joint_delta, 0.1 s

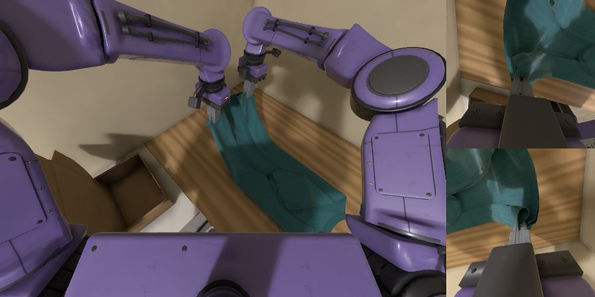R joints 121 8 50 56 -14 -100 -62, 617 -98 227, 0 0 -100, 80 60 0, 3. L joints 151 -3 33 91 6 -74 20, 484 31 228, 0 1 -100, -62 -79 -1, 4. Torso joints 707. Base. Head 0 58. Camera 119 0 608, 53 0 -85, 0 -100 0

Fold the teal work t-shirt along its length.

R563580500631479518500497 L535491539520524483520496 B500500500
